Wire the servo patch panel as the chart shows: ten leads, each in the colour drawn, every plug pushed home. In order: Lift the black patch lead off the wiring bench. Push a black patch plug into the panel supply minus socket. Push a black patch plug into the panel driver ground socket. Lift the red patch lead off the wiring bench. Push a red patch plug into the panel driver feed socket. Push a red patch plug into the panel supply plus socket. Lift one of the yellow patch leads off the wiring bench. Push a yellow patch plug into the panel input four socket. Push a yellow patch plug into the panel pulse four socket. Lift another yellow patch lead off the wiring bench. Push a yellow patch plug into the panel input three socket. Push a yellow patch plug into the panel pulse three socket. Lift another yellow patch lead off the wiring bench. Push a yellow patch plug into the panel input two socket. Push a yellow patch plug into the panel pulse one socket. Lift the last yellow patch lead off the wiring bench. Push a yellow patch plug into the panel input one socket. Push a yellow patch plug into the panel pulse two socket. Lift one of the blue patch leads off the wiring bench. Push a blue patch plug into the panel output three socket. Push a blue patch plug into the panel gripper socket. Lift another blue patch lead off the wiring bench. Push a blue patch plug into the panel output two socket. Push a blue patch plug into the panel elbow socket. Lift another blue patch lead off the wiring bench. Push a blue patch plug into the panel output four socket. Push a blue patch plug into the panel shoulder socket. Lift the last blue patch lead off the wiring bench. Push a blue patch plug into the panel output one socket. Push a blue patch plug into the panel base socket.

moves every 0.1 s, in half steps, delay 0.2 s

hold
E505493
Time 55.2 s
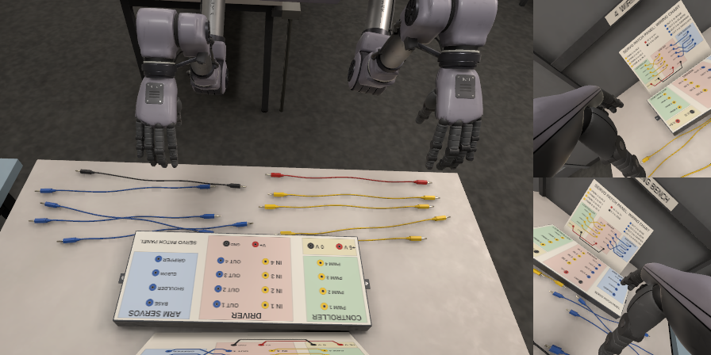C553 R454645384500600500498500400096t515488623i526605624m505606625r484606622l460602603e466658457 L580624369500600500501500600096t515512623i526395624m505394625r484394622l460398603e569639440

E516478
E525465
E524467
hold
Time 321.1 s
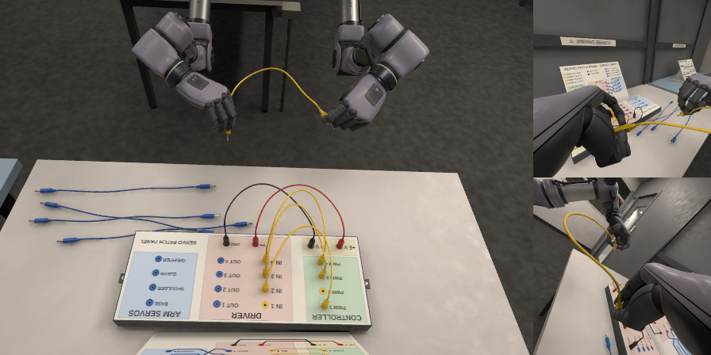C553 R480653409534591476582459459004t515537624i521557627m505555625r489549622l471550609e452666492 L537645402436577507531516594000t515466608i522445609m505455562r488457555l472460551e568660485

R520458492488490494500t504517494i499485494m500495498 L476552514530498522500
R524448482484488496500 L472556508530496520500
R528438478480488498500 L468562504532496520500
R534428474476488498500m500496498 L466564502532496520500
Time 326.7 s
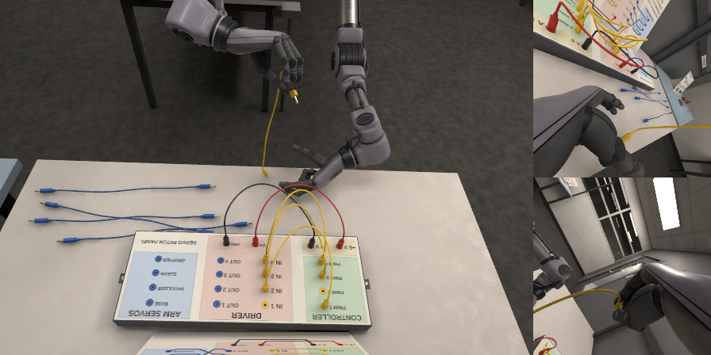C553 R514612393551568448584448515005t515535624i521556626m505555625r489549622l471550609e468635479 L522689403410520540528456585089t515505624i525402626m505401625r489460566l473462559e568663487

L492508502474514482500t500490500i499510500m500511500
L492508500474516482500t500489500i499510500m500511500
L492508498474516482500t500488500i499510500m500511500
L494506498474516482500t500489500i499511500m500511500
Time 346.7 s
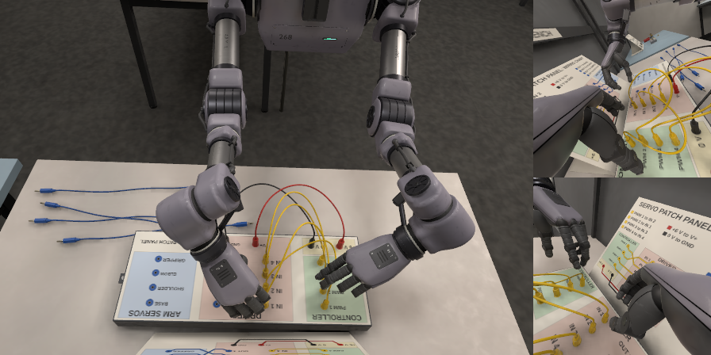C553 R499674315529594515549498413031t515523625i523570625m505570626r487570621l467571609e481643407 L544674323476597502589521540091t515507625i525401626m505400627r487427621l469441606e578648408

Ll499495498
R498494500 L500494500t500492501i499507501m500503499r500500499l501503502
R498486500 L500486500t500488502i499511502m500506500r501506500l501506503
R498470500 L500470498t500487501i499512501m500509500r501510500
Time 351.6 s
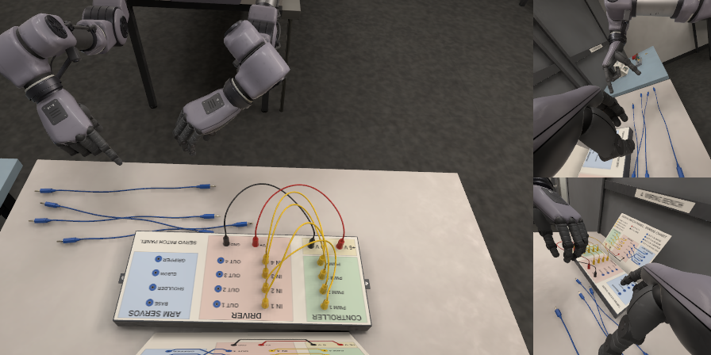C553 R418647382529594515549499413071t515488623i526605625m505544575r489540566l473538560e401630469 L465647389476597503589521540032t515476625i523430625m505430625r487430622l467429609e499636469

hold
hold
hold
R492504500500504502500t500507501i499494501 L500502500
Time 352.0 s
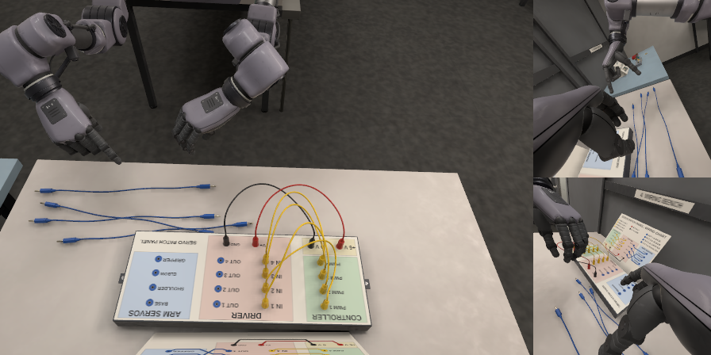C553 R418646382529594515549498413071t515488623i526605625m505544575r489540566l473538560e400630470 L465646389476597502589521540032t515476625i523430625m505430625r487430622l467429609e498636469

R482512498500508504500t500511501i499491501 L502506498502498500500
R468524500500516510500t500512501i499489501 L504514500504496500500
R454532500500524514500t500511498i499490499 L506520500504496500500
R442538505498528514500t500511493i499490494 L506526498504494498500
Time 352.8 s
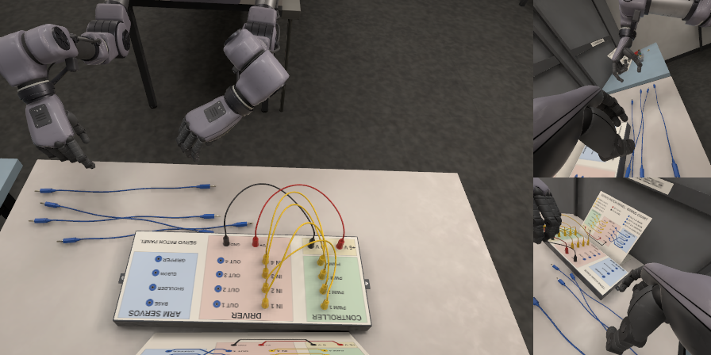C553 R403655383521598508527502404039t515510618i524584620m505544575r489540566l473538560e398643473 L466652389477597506588519545032t515476625i523430625m505430625r487430622l467429609e499639470

R426546525496532514500t500510498i499490498 L510538500508492498500
R422552529496530514500t500506499i499494499 L510542500508492498500
R424556531498526514500i499495500 L512544500508490498500
R430562533500522512500i500496500 L512546502508490498500
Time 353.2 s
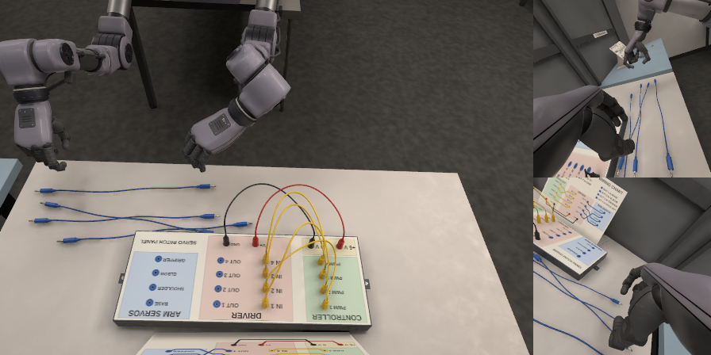C553 R389664386512599502505501400023t515520609i523573610m505544575r489540566l473538560e395657479 L468659389477597509585516550032t515476625i523430625m505430625r487430622l467429609e499642471

R432570533502518512500 L514548502508490498500
R438576529504510510500t500501500 L512548504510490498500
R440580525504506506500t500499500 L514550504510488496500
R444574517t500502500i500497499m500500499r500500499l500500499 L514548504508490496500
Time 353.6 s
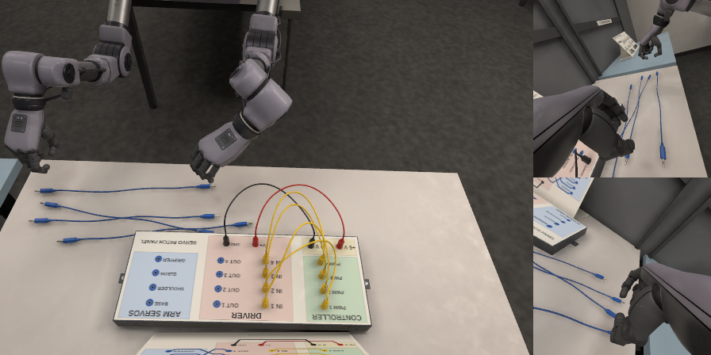C553 R371679394502600499484500401014t516525608i523566610m505544575r489540566l473538560e389669487 L471670389477596514581511558032t515476625i523430625m505430625r487430622l467429609e500646472

R448570512t500501500i500501500r500499500l500500499 L512546504508492498500
R464548506498498500500t500501500i500499500r500500501 L508530504506494498500
R480530502498498498500t500501500i500501500r500500501l500500501 L506518502504496498500
R492514500m500500501l500500501 L502508500
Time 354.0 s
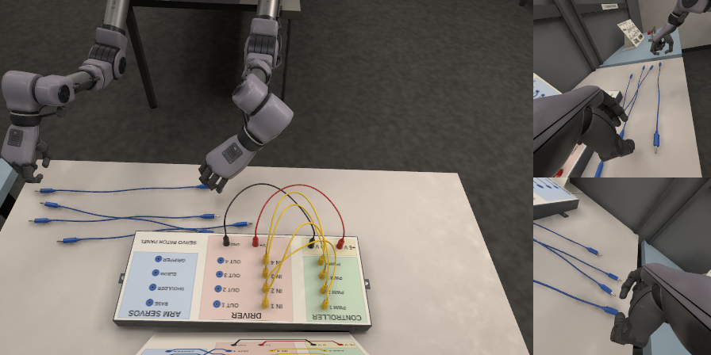C553 R358695398499600502482501402012t516526608i522564609m505544574r489540566l473538559e381675494 L474681391478596519577505564032t515476625i523430625m505430625r487430622l467429609e501650474

R498504500i500501500
hold
hold
hold
hold
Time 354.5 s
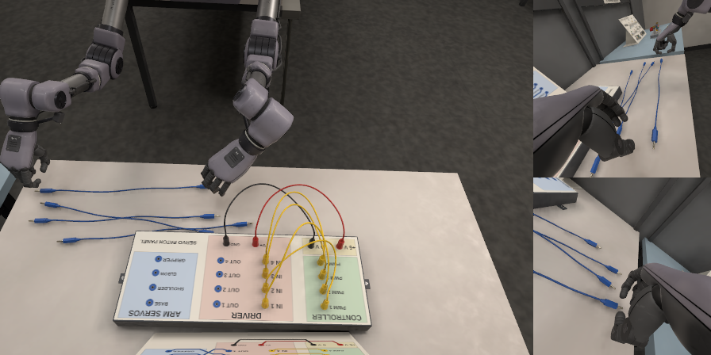C553 R355699399500600501482501402012t516527608i523565609m505544575r489540567l473538560e379676496 L475683391479596520575503566032t515476625i523430625m505430625r487430622l467429609e501651474

hold
R502500498
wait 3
R500502498
R500506494500498500500
R502514490
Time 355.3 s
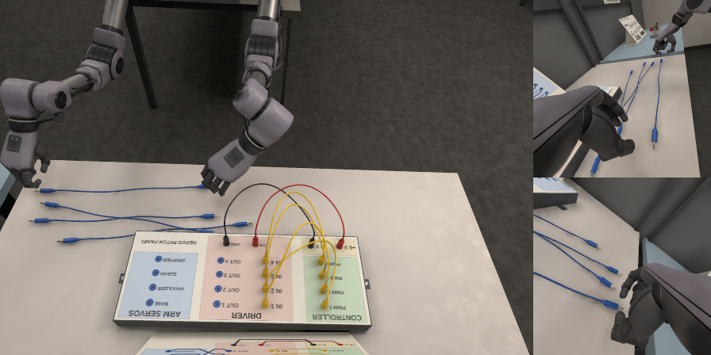C553 R356699398500600501482501402012t516527608i523565609m505544575r489540567l473538560e379676496 L475683391479596520575503566032t515476625i523430625m505430625r487430622l467429609e501651474

R502522486500496500500
R504528486
R502528488500498500500
R500528492
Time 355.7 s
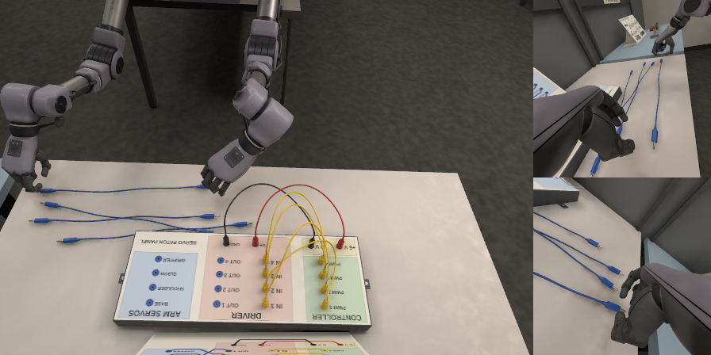C553 R356702396500600501484501401012t516527608i523565609m505544575r489540567l473538560e380675495 L475683391479596520575503566032t515476625i523430625m505430625r487430622l467429609e501651474

R500526496
R500522500
R500514502
hold
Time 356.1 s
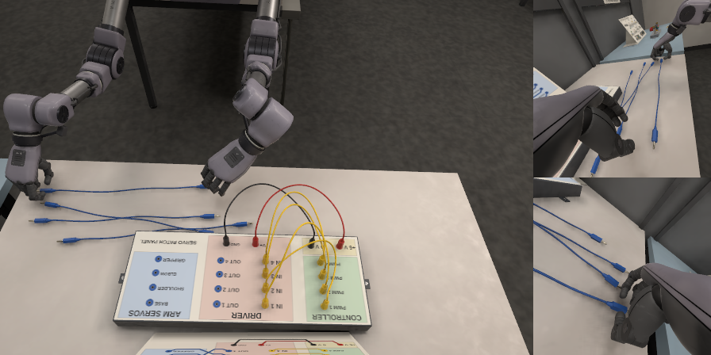C553 R356708394500600501485501401012t516527608i523565609m505544575r489540567l473538560e381675494 L475683391479596520575503566032t515476625i523430625m505430625r487430622l467429609e501651474

hold
R500500500t500502500i500499500
Rt500505500i500495500
hold
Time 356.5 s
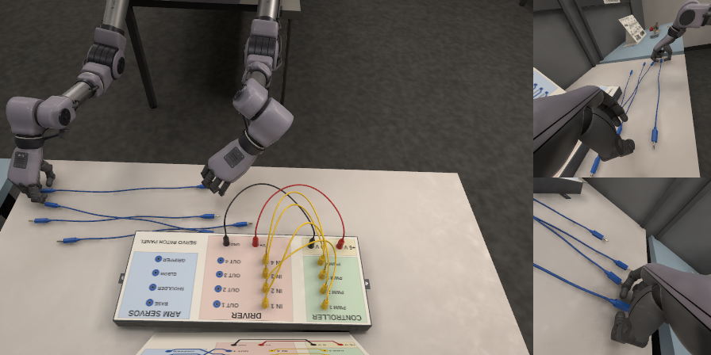C553 R356710395500600501485501401012t516527608i523565609m505544575r489540567l473538560e381676495 L475683391479596520575503566032t515476625i523430625m505430625r487430622l467429609e501651474

Ri500495500
Rt500502500i500495500
Rt500502500i500495500
Rt500502500i500495500
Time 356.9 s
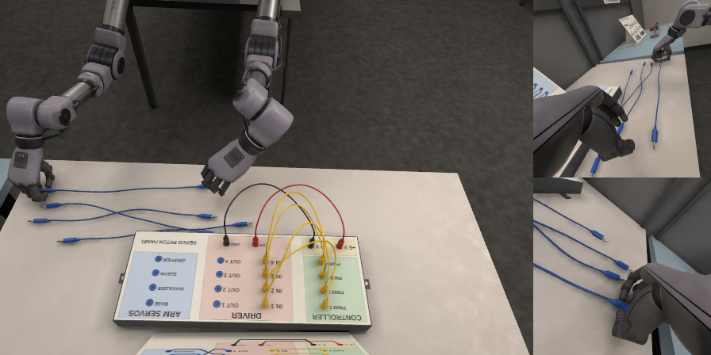C553 R356710395500600501485501401005t516532608i522560609m505544575r489540567l473538560e381676495 L475683391479596520575503566032t515476625i523430625m505430625r487430622l467429609e501651474

Rt500501499i500498499m500500499r500500499
R500498500t501503498i500497498m500500498r500500498l500500498
R500488500t501505498i500495498m500500497r500500497
R500472500l500500498
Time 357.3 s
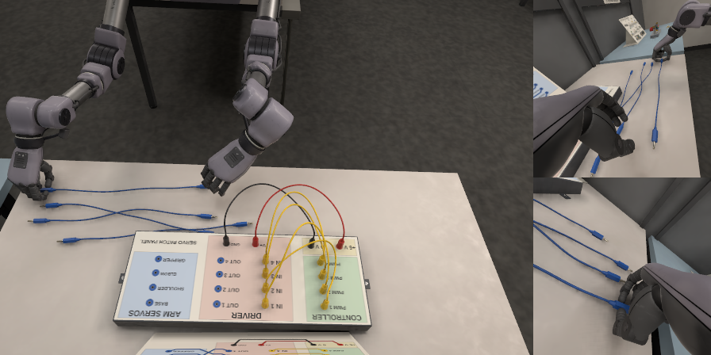C553 R356710394500600501485501401002t516533609i522556610m505544575r489540566l473538560e381676495 L475683391479596520575503566032t515476625i523430625m505430625r487430622l467429609e501651474

R502444498498498500500t500505499m500500498r500501498l500500498
R506420492496496500500t500506498i499494497m500500498
R518410484494492498500t501507497m500500498r500501498
R532408480490488494500t501508497i499492496m500500498l500501499
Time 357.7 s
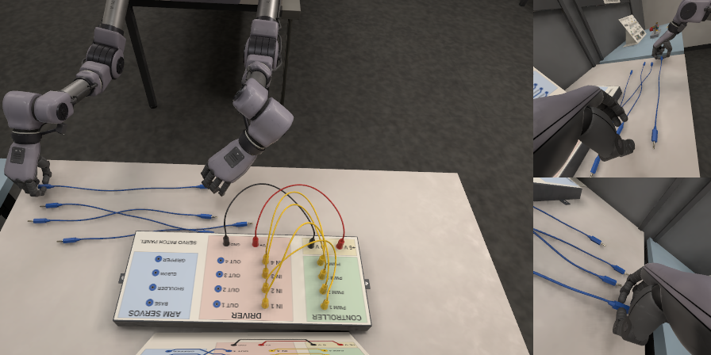C553 R356706395500600501485501401001t516534608i522555610m505544572r489540564l473538558e380675494 L475683391479596520575503566032t515476625i523430625m505430625r487430622l467429609e501651474

R546406478486484492500 L500502500
R550412478486480492500t501509496i499491494m500500499r500500499l500501499 L500502500
R556410479486476492500 L500502500
R556414481486476492500t502510495i499490493m500500499r500500499l500500499
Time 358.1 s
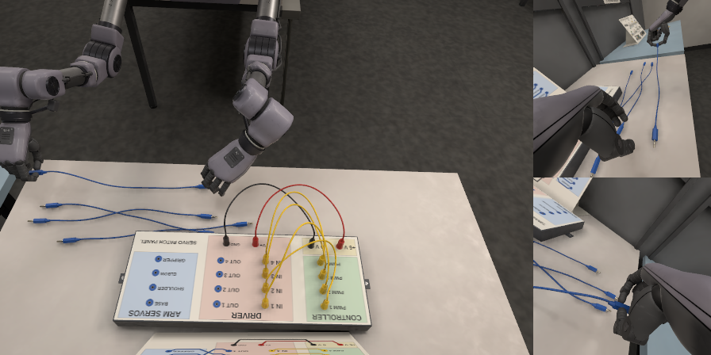C553 R363683390504600492494493400000t515534608i522555610m505544569r489541562l473538556e381669489 L475683391479596520575503566032t515476625i523430625m505430625r487430622l467429609e501651474

R558416483484476492500
R558416487484474494500t502512495i499489493m500500498r500500499l500500499 L498502500
R560416491482474494500
R562412493482474494500t502513494i499488492r500501499l500500499 L498502500
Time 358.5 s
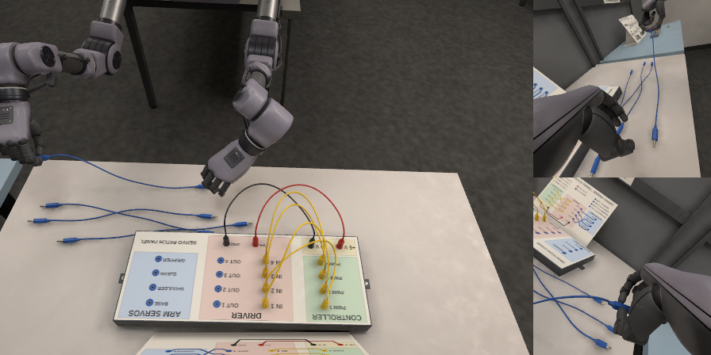C553 R376664385511598482512481403000t515534608i522555610m505544568r488541560l473539555e384663484 L475684391479596520575503566032t515476625i523430625m505430625r487430622l467429609e501651474

R564414497482474494500 L500502500
R562418499484476494500t503514493i499486491m500500499r500500499 L500504500
R562420501484478496500 L498504500
R564418503484478496500t503515492i499485489r500500499l500501499 L496506498
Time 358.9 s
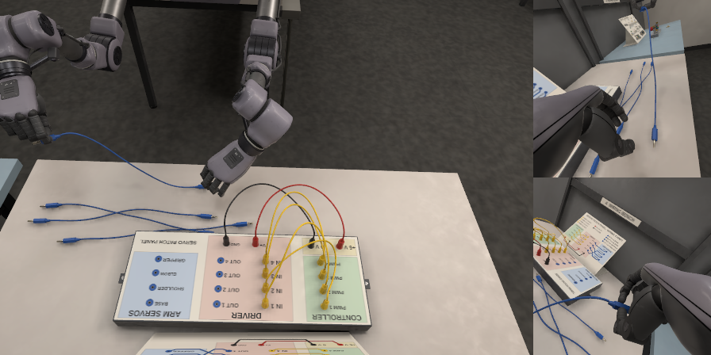C553 R390645383519594472530467410000t515534609i522555610m505544567r488542559l473539554e387657480 L474684391479596520576503566032t515476625i523430625m505430625r487430622l467429609e501651474

R568422503486482496500 L494510496
R568430503488486494500t503517491i499484488m500501499r500501499l500501499 L492514496
R566442503490488494500 L490518498
R562456505494490496500 L490518498
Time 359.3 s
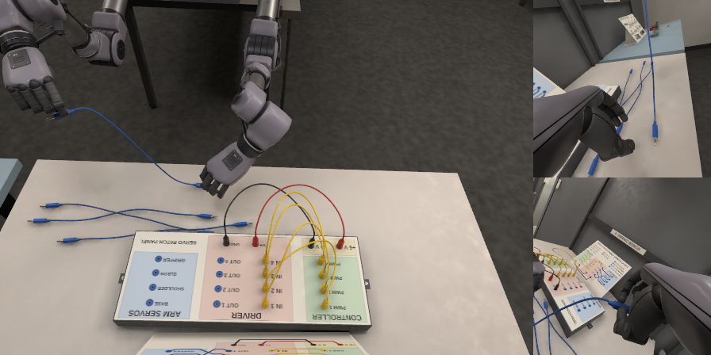C553 R404627384526590465542457420000t515534609i522555610m505544566r488542558l472539553e393650475 L474686390479596520575503566032t515476625i523430625m505430625r487430622l467429609e501651474

R558464505496492498500t504518490i499483487m500500499r500500499l500500499 L490518498
R550472506496496498500 L492514496
R546476506496496498500t504519490i499482486m500500498r500500498l500500499 L492514496
R542480506498496498500 L494512498
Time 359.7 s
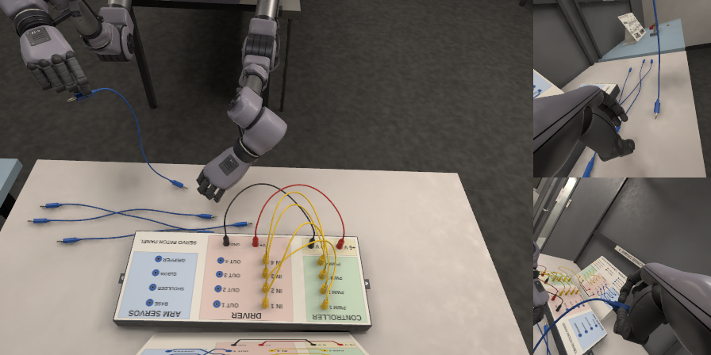C553 R418616384531587462547451426000t515535608i522555610m505545565r488542558l472540552e401645473 L471689390479596521576503565032t515476625i523430625m505430625r487430622l467429609e499650474

R540482506498496500500 L494512500
R540484506498496500500 L494512500
R538486506 L494512500
R532486506498498500500 L494510498
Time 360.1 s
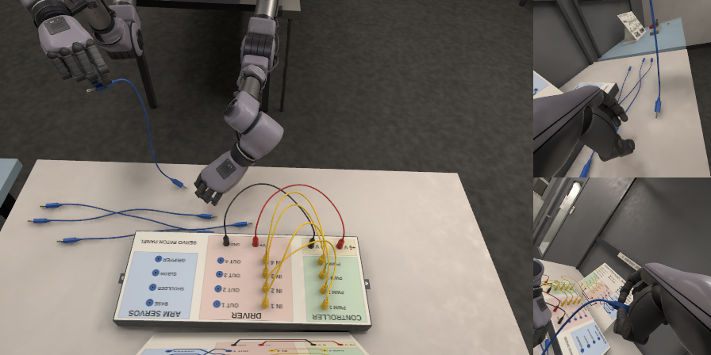C553 R428611385533586461548449429000t515535609i522555610m505545563r488542556l472540551e408642473 L470692389479596520576503565032t515476625i523430625m505430625r487430622l467429609e499650474

R524490506 L494508498
R514494502
R508498502 L498502500
R502498500 L500502500
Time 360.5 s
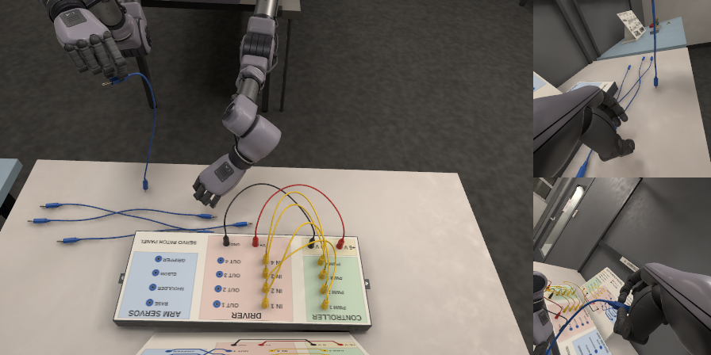C553 R435609387534585461550448430000t515535609i522555610m505545563r488542556l472540551e413641473 L469695389479596520575503566032t515476625i523430625m505430625r487430622l467429609e498649474

hold
hold
hold
hold
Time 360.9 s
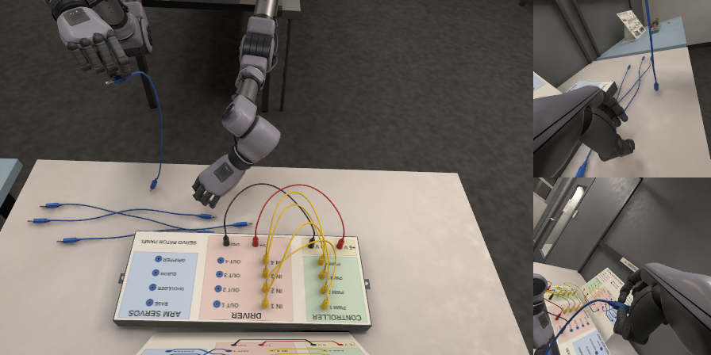C553 R436608387534585461550448430000t515535609i522555610m505545563r488542556l472540551e414640473 L468695389479596520576503565032t515476625i523430625m505430625r487430622l467429609e498649474

hold
hold
hold
hold
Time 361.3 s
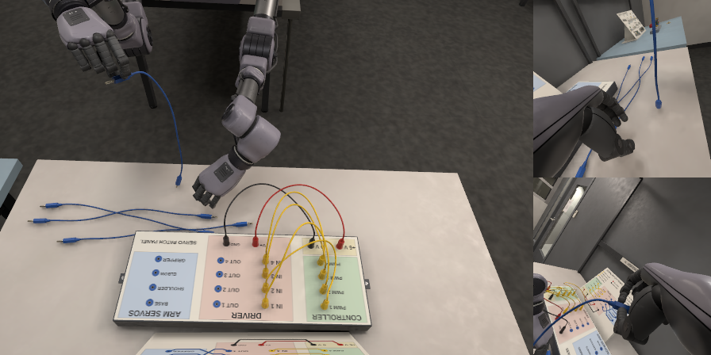C553 R436608387534585461550448430000t515535609i522555610m505545563r488542556l472540551e414640473 L468695389479596520575503566032t515476625i523430625m505430625r487430622l467429609e498649474

L494500500498500502500
L488500500496504506500
L476500500494508510500
L468498500492508516500
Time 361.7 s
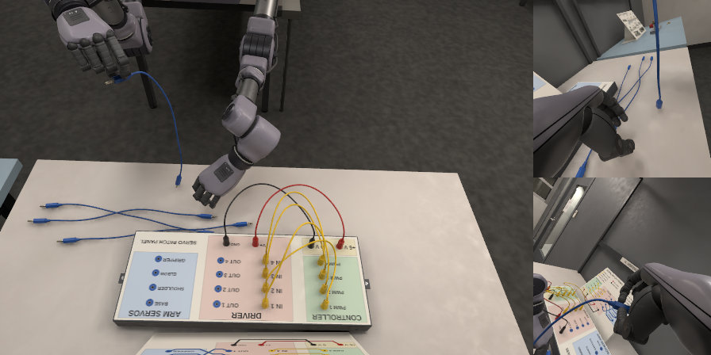C553 R436608387534585461550448430000t515535609i522555610m505545563r488542556l472540551e414640473 L468695389479596520575503566032t515476625i523430625m505430625r487430622l467429609e498650474

R500500500 L462500504492510518500
L458504508494510518500
L458506512498508516500
L462510516500506514500
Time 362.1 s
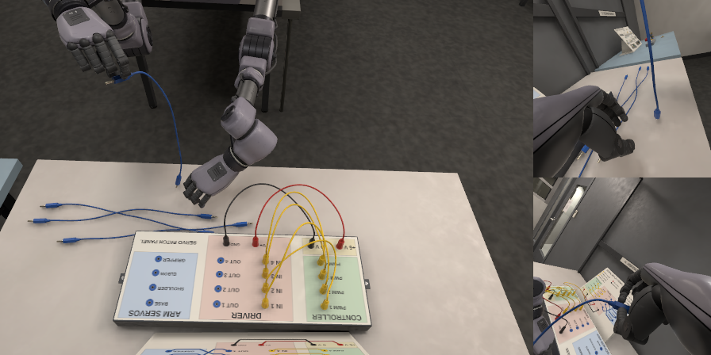C553 R436608387534585461549448430000t515535609i522555610m505545563r488542556l472540551e414640473 L461695390470594517579515560032t515476625i523430625m505430625r487430622l467429609e498650474

L466518520502506510500
L470522524504504506500
L474516526
L478508528
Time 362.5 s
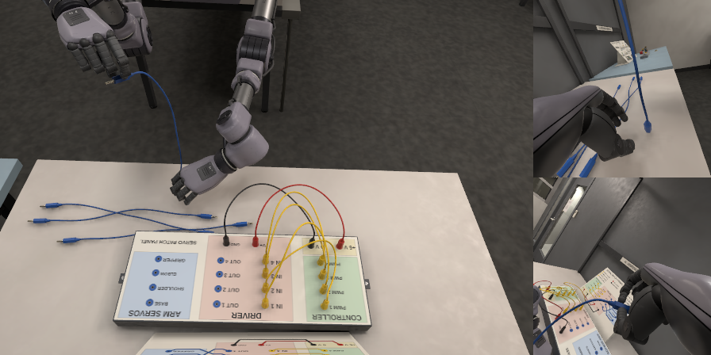C553 R436608387534585461550448430000t515535609i522555610m505545563r488542556l472540551e414640473 L452697393461590518580523555032t515476625i523430625m505430625r487430622l467429609e496652475

L486504524
L494500516
L498498506
hold
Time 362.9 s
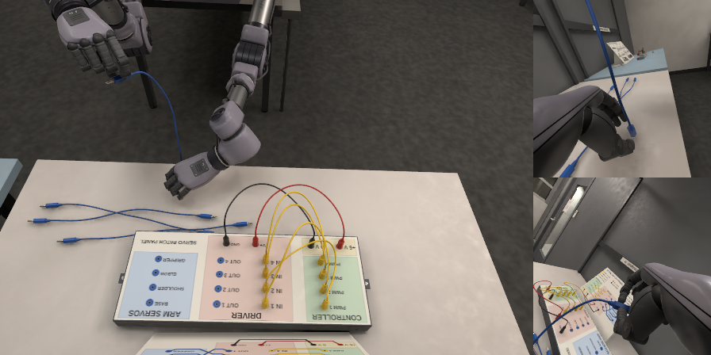C553 R436608387534585461550448430000t515535609i522555610m505545563r488542556l472540551e414640473 L448699399460590520580523555032t515476625i523430625m505430625r487430622l467429609e492661481

hold
Rt504518491r500501500 L498500504t500498500r500502500l500502500
Rt504517492i499483487 L496500508t500493499i500503500m500501500r500505500l501505500
Rt504516492 L496502508t500498500i500501500r500502500l500501500
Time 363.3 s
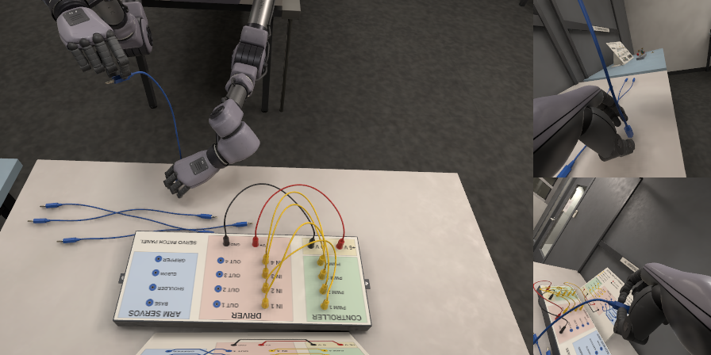C553 R436608387534585461550448430000t515535609i522555610m505545563r488542556l472540551e414640473 L447699400460590520580523555032t515476625i523430625m505430625r487430622l467429609e492662482

Lt500496500i500504500m500505500r500503500l501503500
Ri499484488 L500500500t500496500i500505500m500505500r500505500l501505500
Lm500505500l501505500
Rt503515492 Lt500496500i500505500m500505500r500506500l501505500
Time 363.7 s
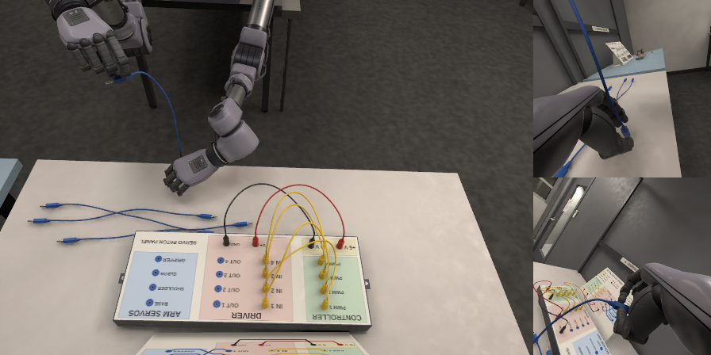C553 R436608387534585461550448430000t515535609i522555610m505545563r488543556l472540551e414640473 L447699401460590520580523555024t515472624i522433625m505433625r488434622l468433609e491664483

Lt500496500i500505500m500505500r500506500l501505500
Lt500496500i500505500m500505500r500506500l501505500
Lt500496500i499505500m500505500r501506500l501505500
Lt500496500i499505500m500505500r501506500l501505500
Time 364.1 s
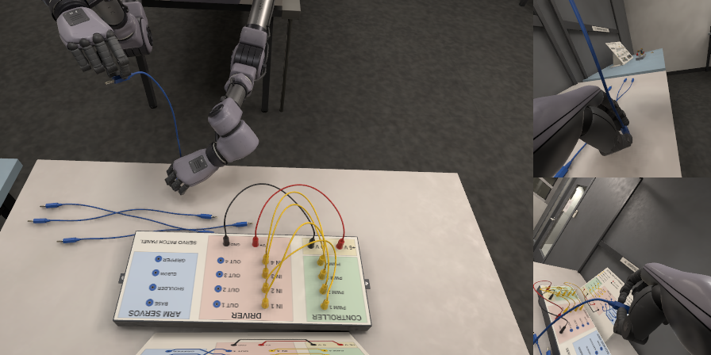C553 R436608387534585461550448430000t515535609i522555610m505545563r488543556l472540551e414640473 L447699401460590520580523555012t515467624i522439625m505439625r488442622l469440609e491664483

Lt500501500i500501500m500505500l501505500
Lm500503500l501504500
Lt501488496i499507497m500502498
Lt502477492i499512496m500503498
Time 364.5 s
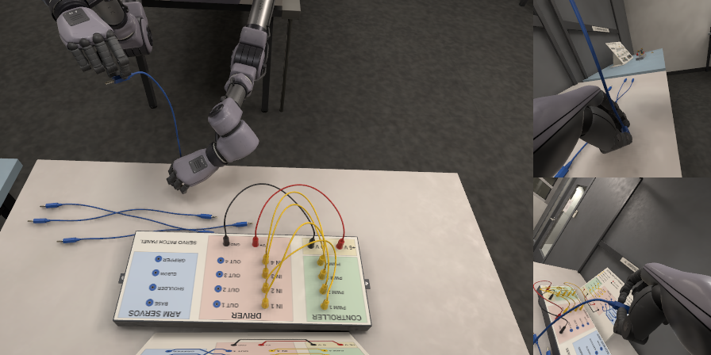C553 R436608387534585461550448430000t515535609i522555610m505545563r488543556l472540551e414640473 L447699401460590520580523555008t515467625i521442626m505444626r489448622l470446609e491664483

Lt502479493i499511496
Lt503482494m500504498
Lt503484494i499513495m500506497r500501500
hold
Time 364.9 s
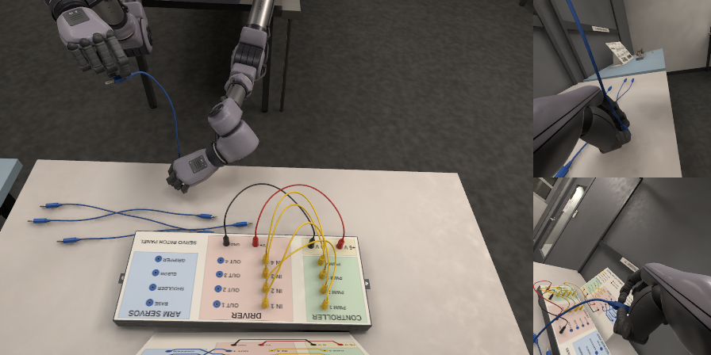C553 R436608387534585461550448430000t515535609i522555610m505545563r488543556l472540551e414640473 L447699401460590520580523555005t514462624i521442626m505443626r489449622l471448609e491664483

hold
R496506500502500498500 L508492496498500500500
R492516500506500496500 L518480492494500500500
R486528502512502494500 L534460486488498500500
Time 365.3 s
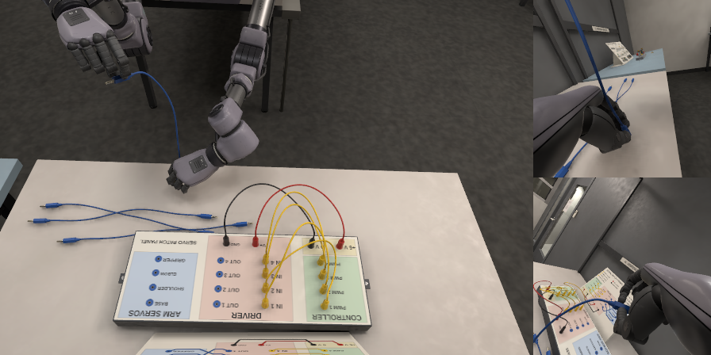C553 R436608387534585461549448430000t515535609i522555610m505545563r488543556l472540551e414640473 L447699401460590520580523555004t514462624i521442626m505444625r489449622l471448609e491664483

R480540504518502490500 L550442484484496500500
R474550504522502488500 L558430485482498500500
R472556506524504486500 L562422487480498500500t504482493i499514495
R472556508526504486500 L560420493478500498500t504479492i499515494m500506497
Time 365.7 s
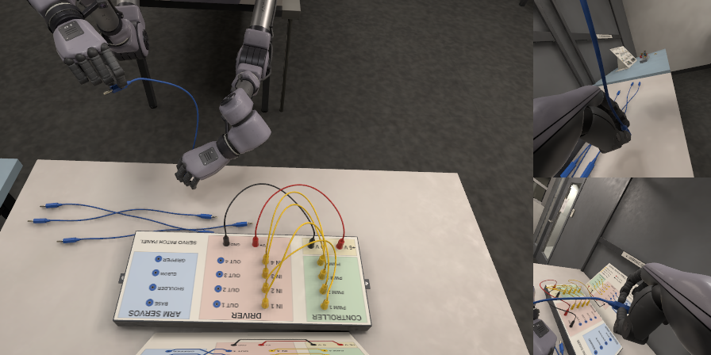C553 R432616388539587469546453424000t515535609i522555610m505545563r488543556l472540551e411644474 L456689398460591510579529554004t514462624i521442626m505444625r489449622l471448609e495665483

R472560510528504486500 L560418499476500498500t504477490i499517493m500507496
R472564510528504484500 L558418505476500496500
R476564512530506482500 L552420514478502496500
R480560516530506482500 L544428518478504496500t504478491
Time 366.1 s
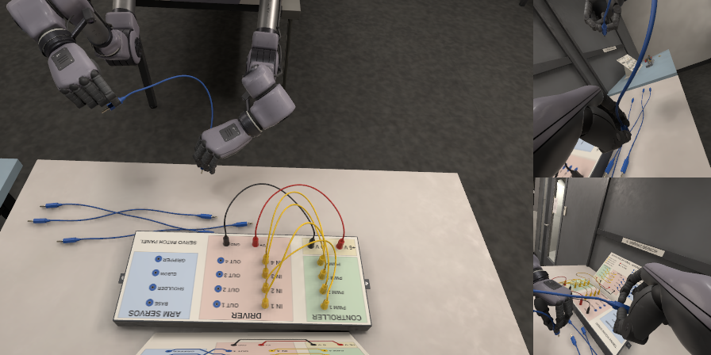C553 R427628390548586485538464415000t515535609i522555610m505545563r488543556l472540551e404650475 L469671396461592493579537549004t515462624i521442626m505444625r489449622l471448609e502666483

R484560518530504482500 L538434520480504496500
R490556518530504482500 L528446522484504496500
R496554518530504480500 L516454520488506498500
R506550518528504480500 L506470514492506500500
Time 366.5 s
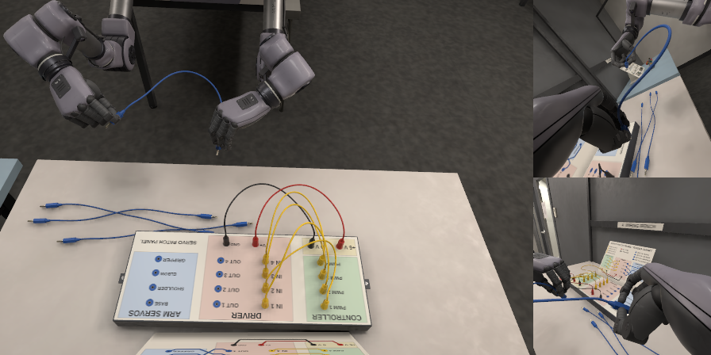C553 R424640394558581500531477408000t515535609i522555610m505545563r488543556l472540551e397657479 L478657399464591480581541542004t514462624i521442626m505444625r489449622l471448609e510667483

R516548518528502480500 L496476506494506502500t504481493i499516494m500506498
R524548514530502480500 L488470496492508502500t504485495i499514495m500505498
R526552510530502480500 L480458488486510504500
R528554504528502480500 L476446480482512504500
